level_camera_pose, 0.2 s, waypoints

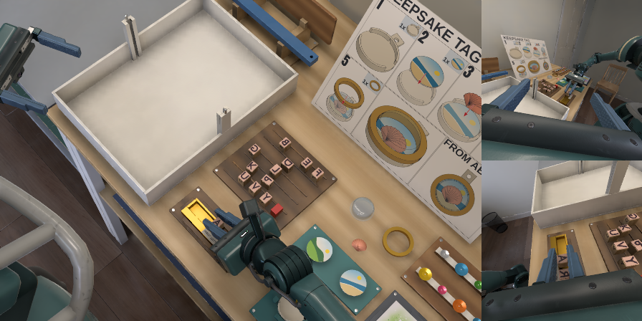R -25 1035 398, -56 56 61, 73 0 68, 19. L -288 848 574, 94 7 -34, -34 1 -94, 110. Base. Camera 1092, 2 89 45, 100 -2 0
R494759349444556561573500568019 L428712394594507466466501406110 B500500500

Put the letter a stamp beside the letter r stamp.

R493759349444556560573500568000
